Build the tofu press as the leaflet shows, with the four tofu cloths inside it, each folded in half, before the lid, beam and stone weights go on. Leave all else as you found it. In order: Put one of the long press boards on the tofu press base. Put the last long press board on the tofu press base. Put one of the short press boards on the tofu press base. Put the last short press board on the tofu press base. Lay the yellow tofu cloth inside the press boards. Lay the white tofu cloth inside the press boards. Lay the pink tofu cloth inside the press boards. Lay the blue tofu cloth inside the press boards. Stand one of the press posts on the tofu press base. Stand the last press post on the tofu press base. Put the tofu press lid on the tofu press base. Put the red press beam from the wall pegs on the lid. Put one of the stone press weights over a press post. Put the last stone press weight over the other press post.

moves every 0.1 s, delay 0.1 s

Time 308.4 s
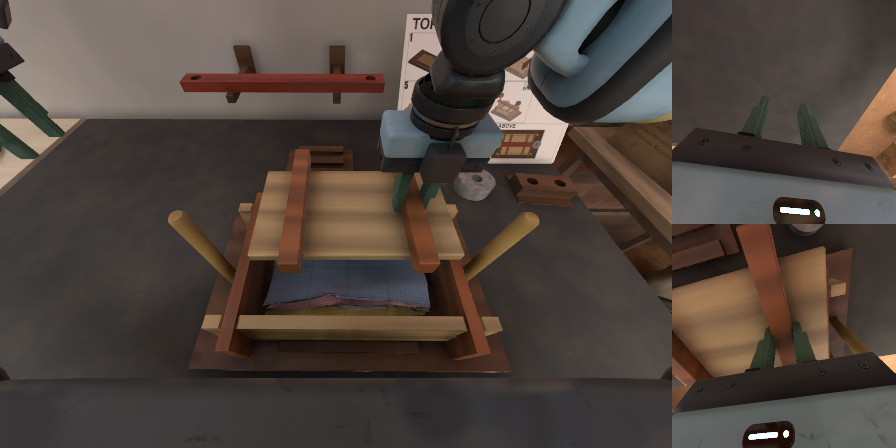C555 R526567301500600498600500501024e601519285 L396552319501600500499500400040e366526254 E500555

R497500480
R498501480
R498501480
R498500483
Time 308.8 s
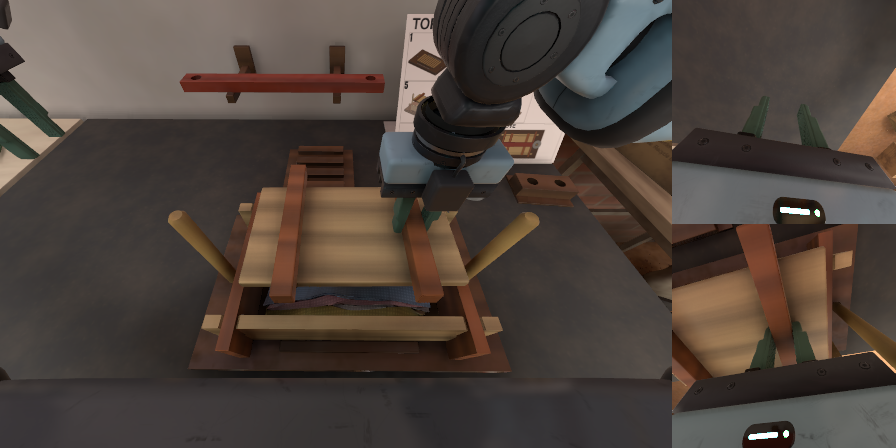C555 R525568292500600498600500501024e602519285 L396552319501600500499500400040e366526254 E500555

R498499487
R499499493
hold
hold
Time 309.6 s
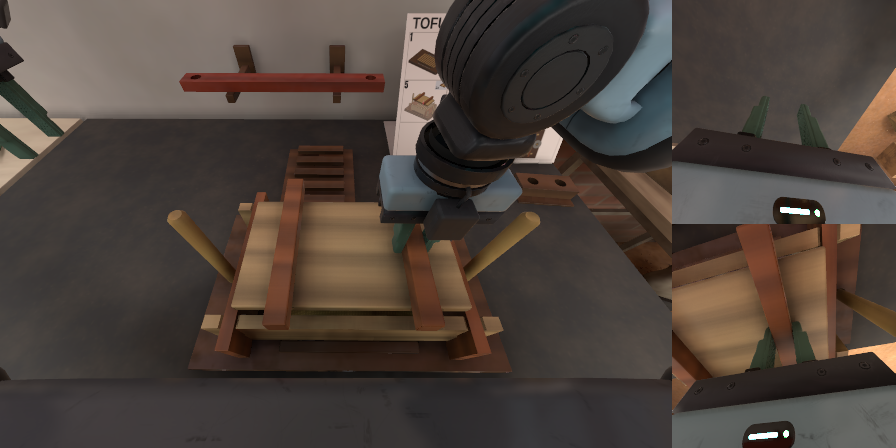C555 R525569286499600499600501500024e602518285 L396552319501600500499500400040e366526254 E500555

R500505500
R500504500
R499503500
R499503499
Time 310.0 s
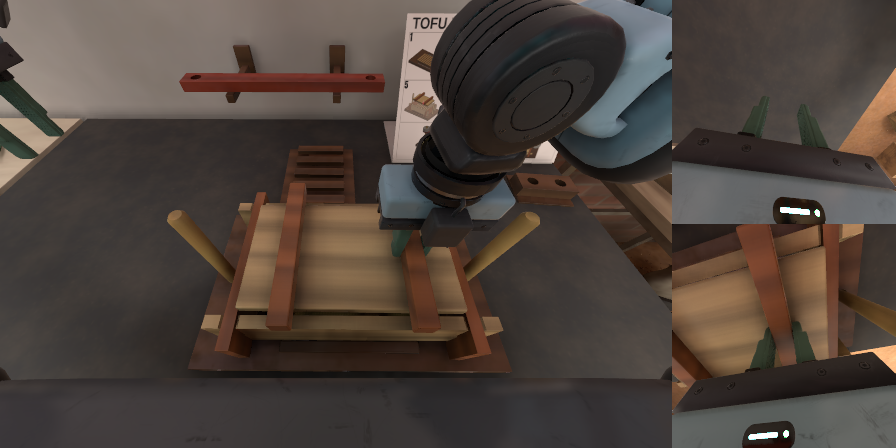C555 R525572286499600500600501499024e602519285 L396552319501600500499500400040e366526254 E500555

R499504499
R500503500
R500501500
hold
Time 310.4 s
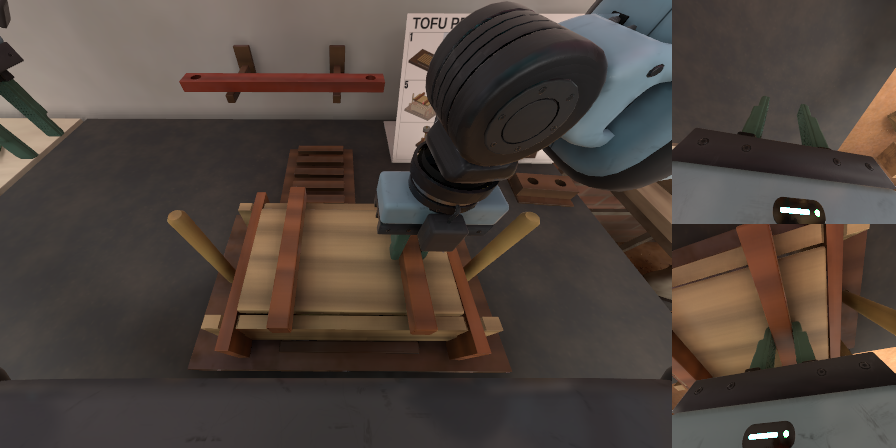C555 R525573286499600500600501499024e602520285 L396552319501600500499500400040e366526254 E500555

hold
R500501500
R500503501
R500504501
R499504500
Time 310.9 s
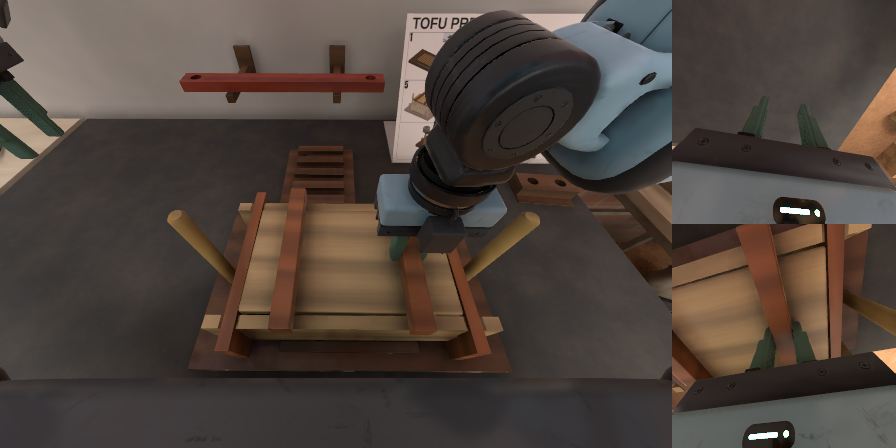C555 R525575286499600500600501499024e602521285 L396552319501600500499500400040e366526254 E500555

hold
hold
R499500500
R499500500501500501520
hold
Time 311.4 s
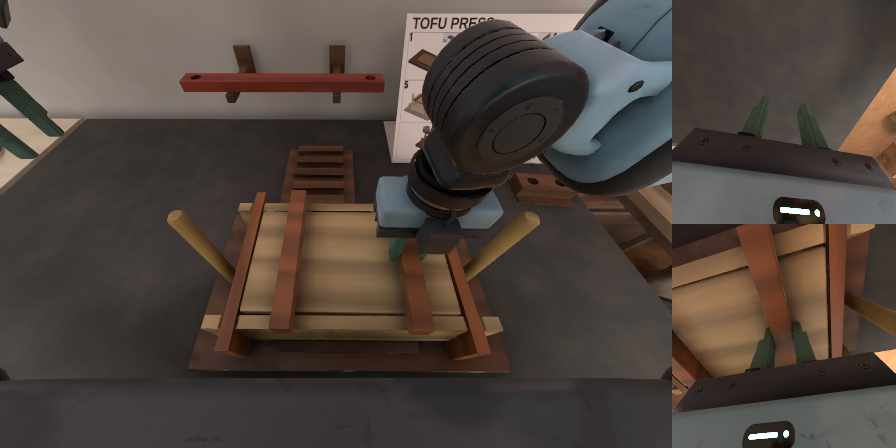C555 R525575286499600500600501499024e602521285 L396552319501600500499500400040e366526254 E500555

hold
R500500500500500500500
hold
hold
R501494500 L501500503500499500500
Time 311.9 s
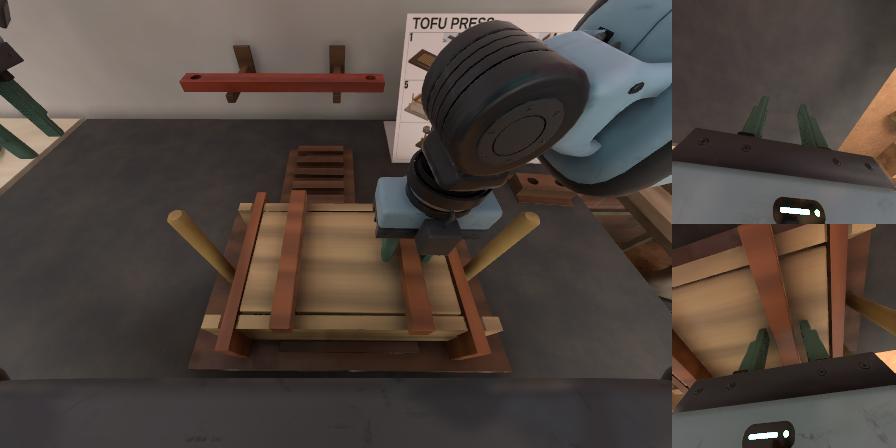C555 R524575286499600500600501499044e602521286 L396552319501600500499500400040e366526254 E500555

R501488500 L503500506
R500484501499499500500 L505500508500498500500
R500482501 L505500509500497500500
R501482501499499500500 L504500509
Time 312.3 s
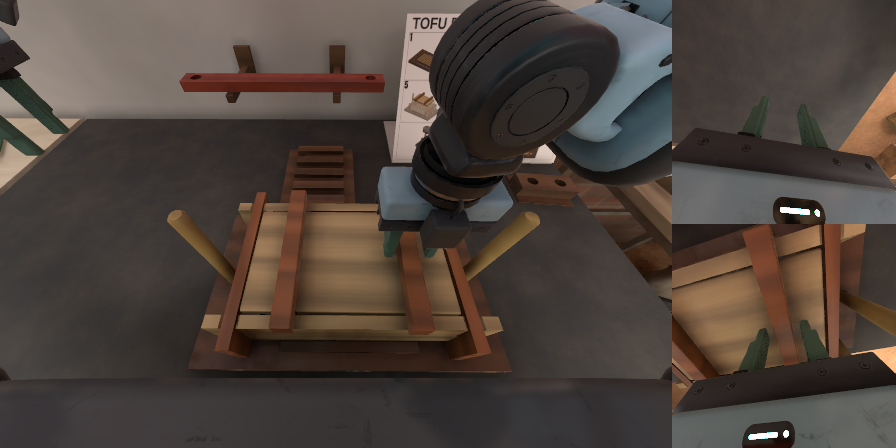C555 R525571287499600500600501500044e602519285 L397552321501600500501500400040e367526256 E500555

R501483503499498500500 L504500508500498500500
R502485507499495500500 L504500508500498500500
R504488510499492500500 L503500507500498500500
R506488515500489500500 L503500507500498500500
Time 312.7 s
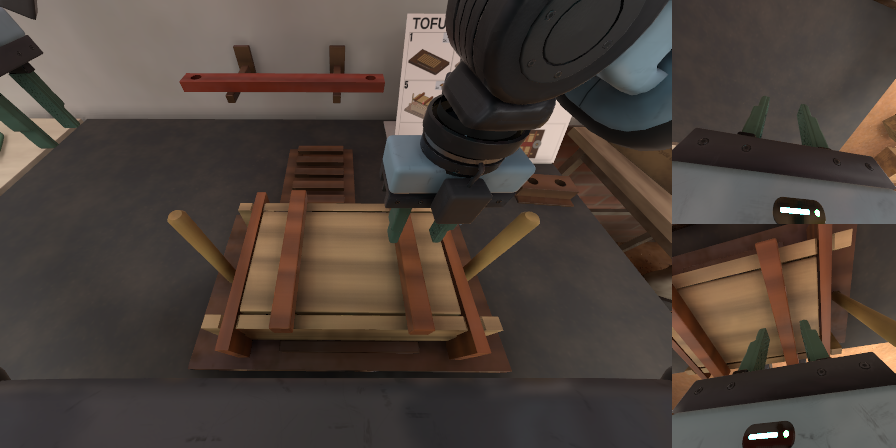C555 R525564288499600499600501504044e602517284 L399552325501600500504500400040e369525259 E500555

R507487519500485500500e502497498 L504499507500498500500e505493505
R508486521500483500500 L504499508500498500500e505491504
R509486522500483500500 L504498509500497500500e506494506
R508486523501483500500 L504499509500497500500e506495506
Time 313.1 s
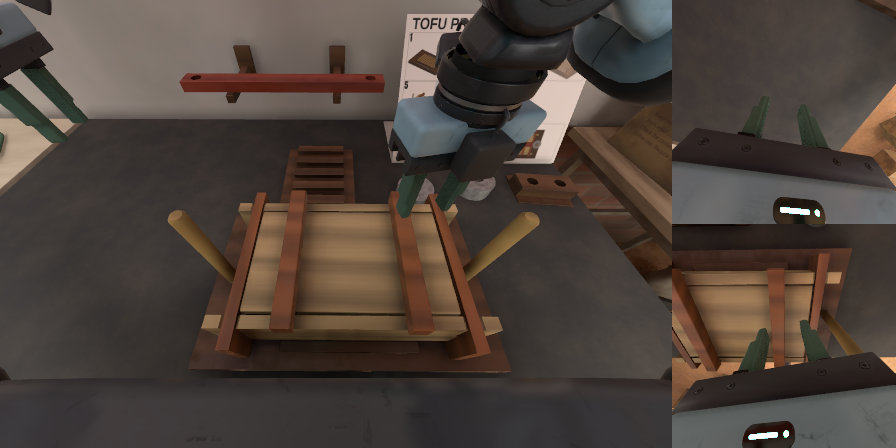C555 R528558296499600498597501525044e603516283 L400552328501600500507500400040e371523261 E500555

R508485523501482500500 L504499509500497500500e506495506
R509486522500482500500 L504498508e506499507
R510489521500482500507 L504499508500498500504e506499507
R513493519501482500500e504498497 L504500508500498500500
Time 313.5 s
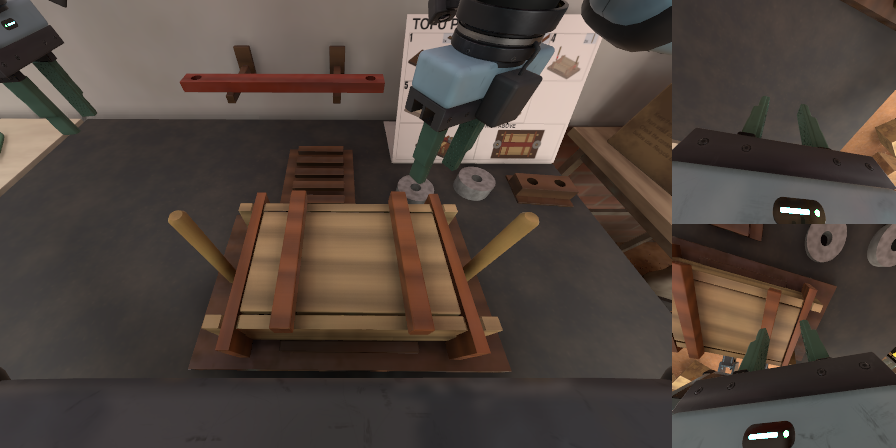C555 R532552306499600498587502549044e603516284 L402551332501600499511499401040e374522265 E500555

R516495516501482500514e506493494 L504499508501498500504
R518498514500482500500e508497494 L504499506501498500500
R518499513500482500506 L504499506500498500504
R519501514500482500500 L504500507500498500500
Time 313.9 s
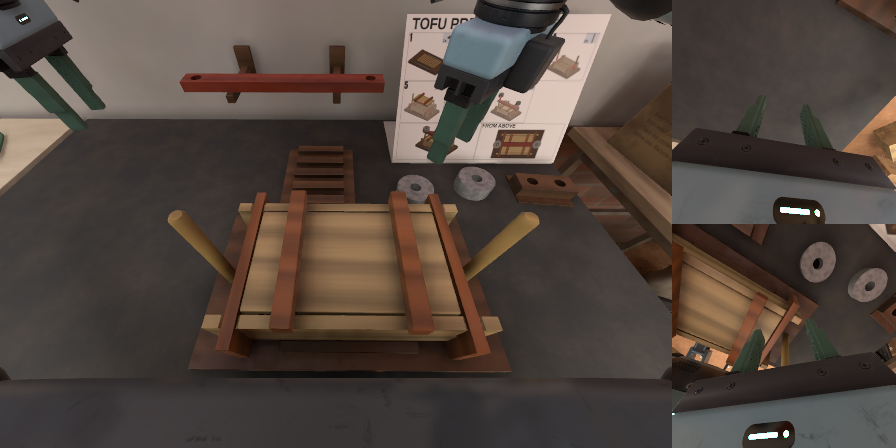C555 R538549313499600498570502571058e605515282 L404551335501600500514500401049e376521267 E500555

R518501514501482500507e508501495 L504500507500498500504
R519500513501483500500e508498494 L504500506500498500500
R519499513501483500507 L504499506500498501504
R518501513500482500500 L503500506
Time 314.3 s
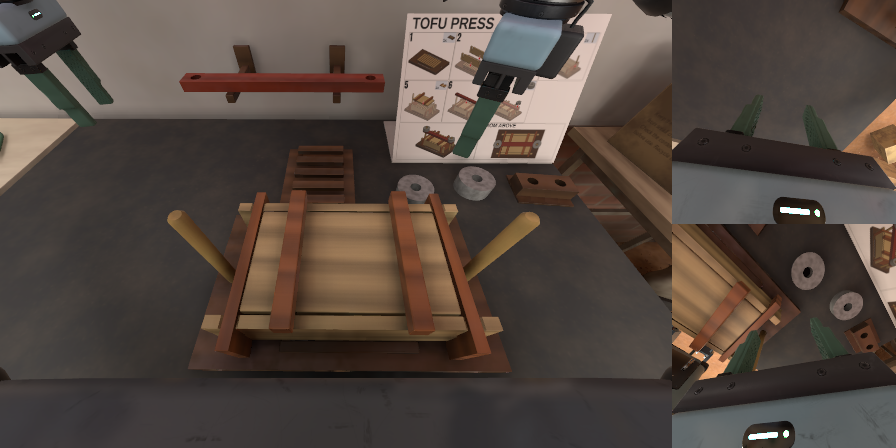C555 R546550319499600498549502587071e609516280 L405551338501600500517499401057e379520270 E500555

R518501513500482500507e505502497 L504500507500499500504
R518500513500482500500e505499496 L503500507500498500500
R519500513500482500506 L503499506500498500504
R519501513500483500500 L504500506500498500500
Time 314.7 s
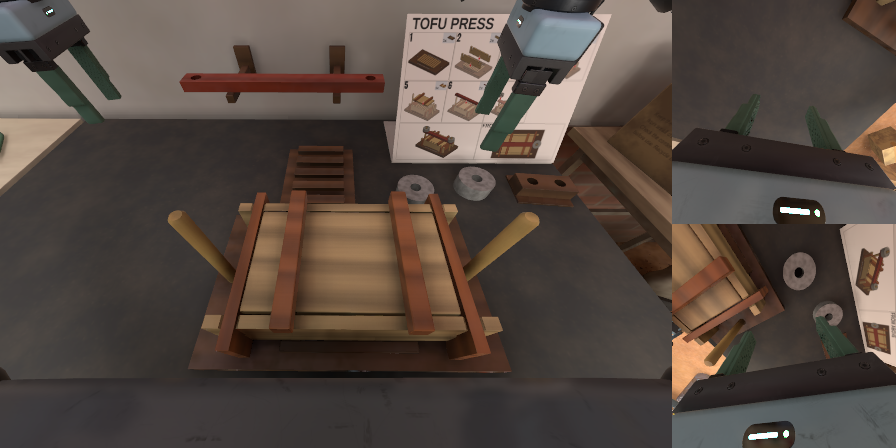C555 R554550325499600498523502597085e611517279 L407551341501600500520499402065e381520272 E500555

R517501512501484500504 L504500506
R514500510501486500500e503498497 L503500505500499500500
R511500508500489500500e502491495 L502500503500499500504
R508499506500493500500 L502500502
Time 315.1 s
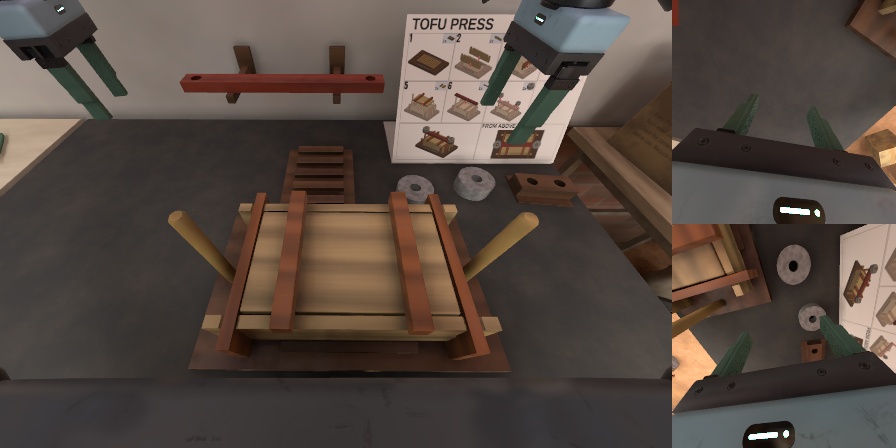C555 R562550330499600498499502600095e613518278 L408551343501600499522499402068e384519274 E500555

R505499504500496500500 L501500502500499500500
hold
R501501500500499500500 L500500500
hold
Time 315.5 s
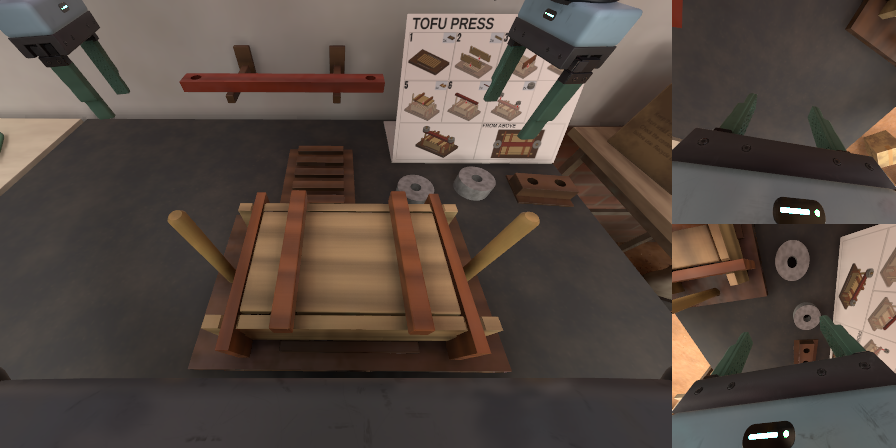C555 R564550332499600498492502600095e613516277 L409550344501600499523499403072e385519275 E500555

R500500500
B500499499
B504495490
B510487474
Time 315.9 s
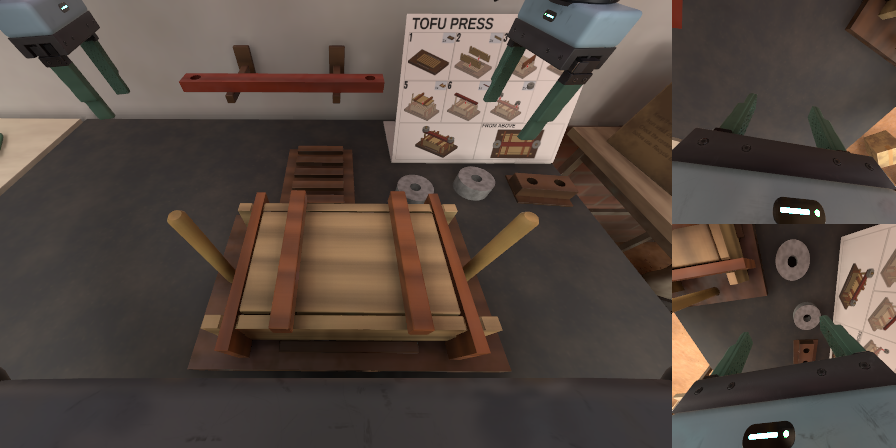C555 R564550332499600498491502600095e613516277 L409550344501600500523499403072e384519274 E500555

B516479457
R504502502500500500500 B519473446
R502501501 B521471442
B520472446
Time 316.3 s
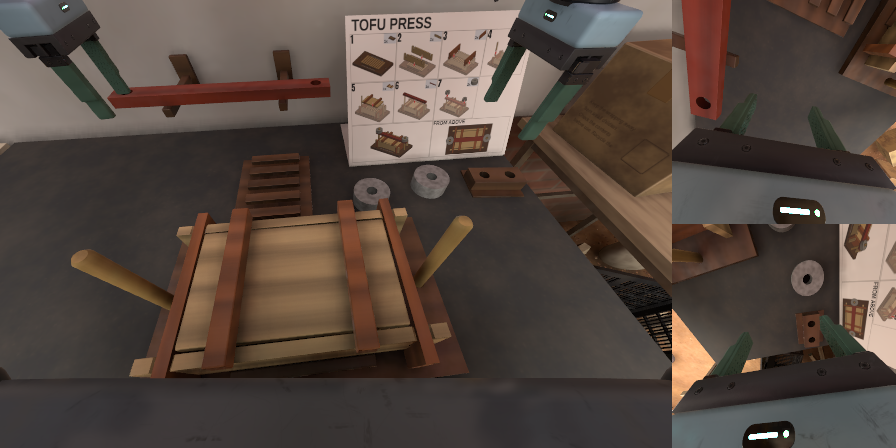C555 R564550332500600498491502600095e609516278 L409550344501600499523499403072e381519271 E500555

B516478457
B510487473
hold
hold
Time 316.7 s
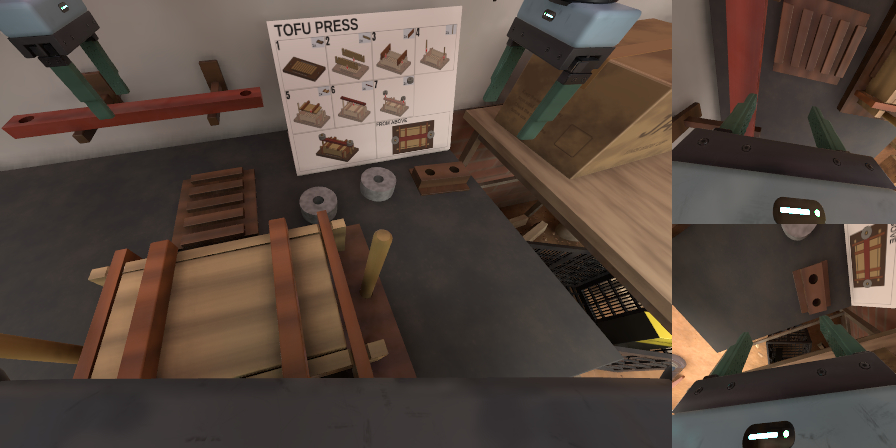C556 R564550332499600498491502600095e612516277 L409550344500600499523499403072e383519274 E500555

hold
hold
hold
hold
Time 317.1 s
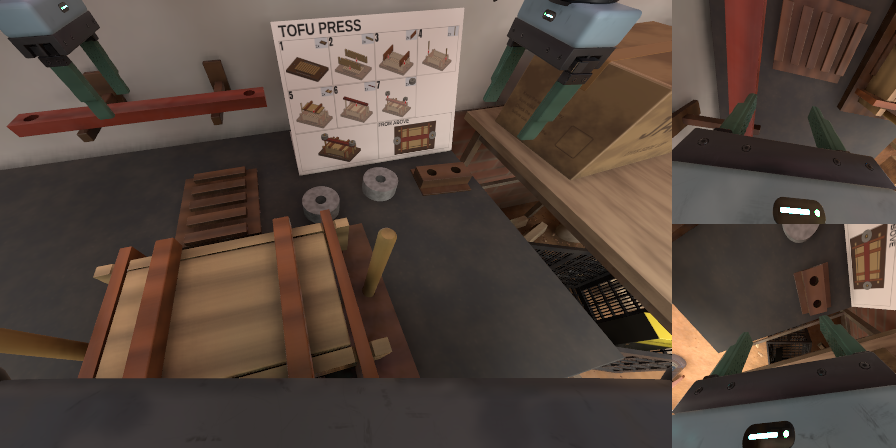C555 R564550332500600498491502600095e613516277 L409550344501600499523499403072e384519275 E500555

hold
hold
hold
L500501505
L499503510
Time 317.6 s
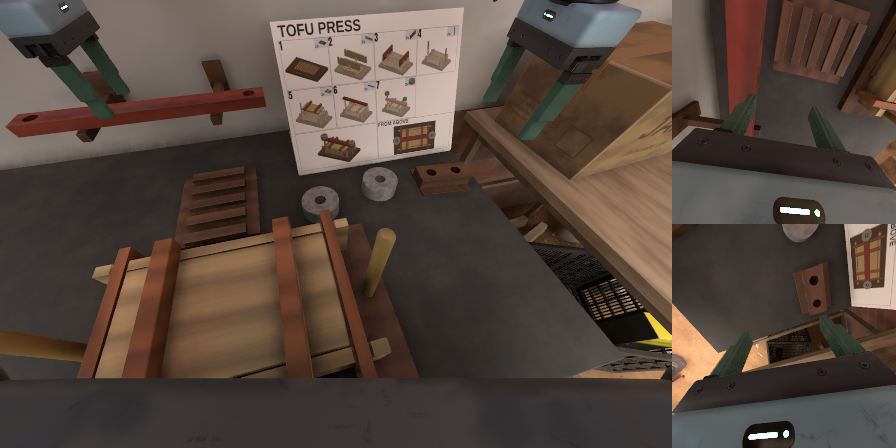C555 R564550332500600498491502600095e613516277 L409550344501600499523499403072e385519275 E500555

L499505515
L498506518500499500500
L498506519
L498505519
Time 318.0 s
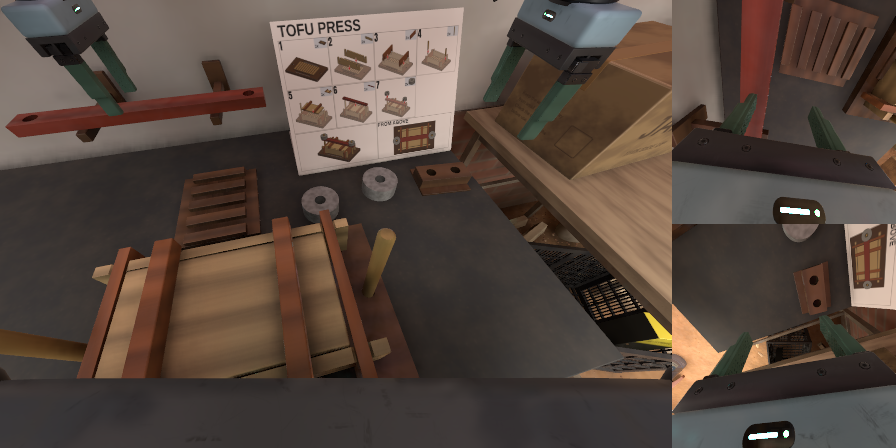C555 R564550332500600498491502600095e613516277 L408552350501600499524499403072e389520279 E500555

L499506519
L499508517
L499510512
L499510507
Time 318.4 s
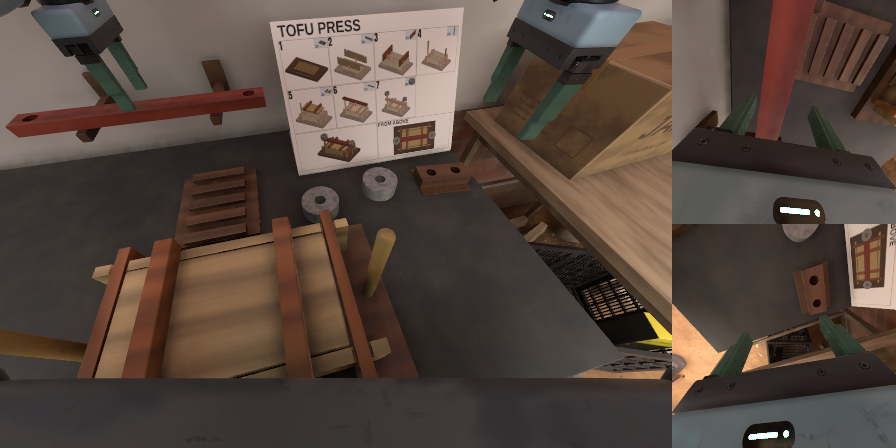C555 R564550332500600498491502600095e613516277 L408555358501600499524499403072e398520284 E500555

L499511504
L499513502500499500500
L500515501
L500514501
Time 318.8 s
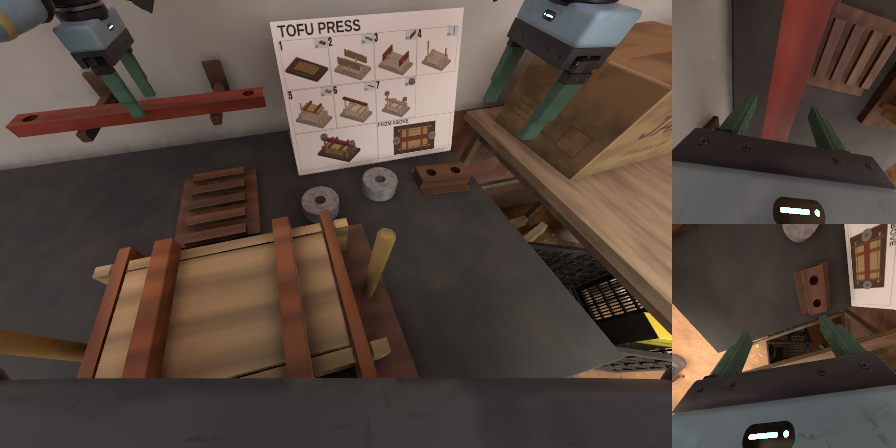C555 R564550332500600498491502600095e613516277 L407560360501600499524499403072e399523286 E500555

L500512501
L500510501
L500506500
hold
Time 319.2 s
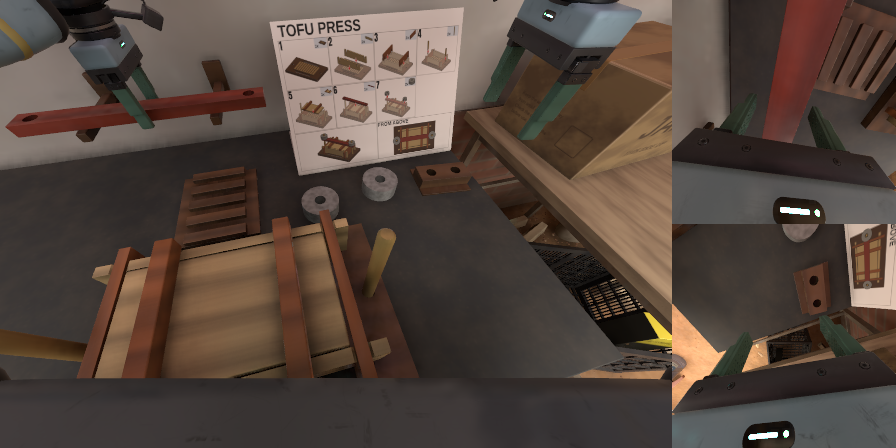C555 R564550332500600498491502600095e613516277 L407565360501600499525499403072e398526286 E500555

hold
L500500500500500500460
L500500500500500500460
L500500500500500500460
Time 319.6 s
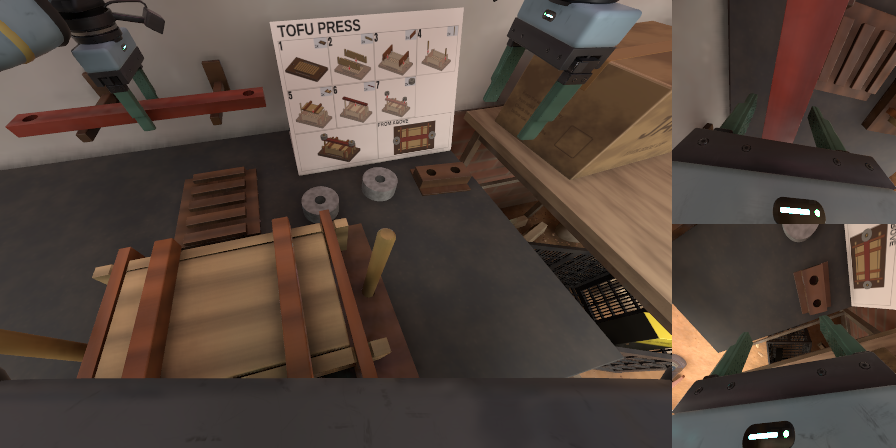C555 R564550332500600498491502600095e613516277 L407566360501600499525499403065e398526285 E500555

L500500500500500500460
L500500500500500500460
L500500500500500500490
L500500500500500500490
L500500500500500500490
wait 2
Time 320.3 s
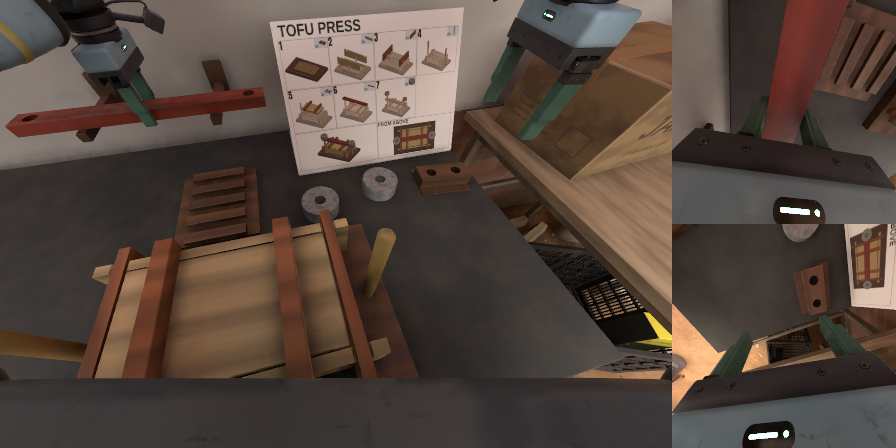C555 R564550332500600498491502600095e613516277 L407566360501600500525499403042e398526285 E500555

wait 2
L500496500
L500492500
L500488500
L501487499
L501486499e503490499
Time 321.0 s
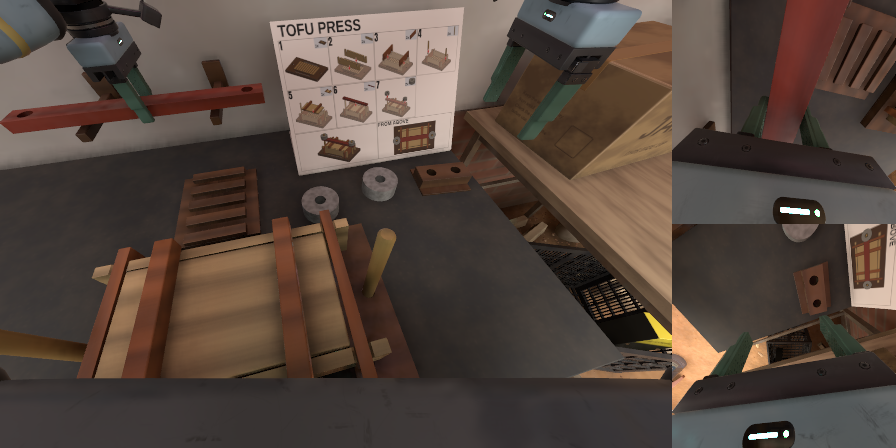C555 R564550332500600498491502600095e613516277 L407563360501600499525499403042e399525286 E500555

L500487500
L500488499
L501490497
L502490492
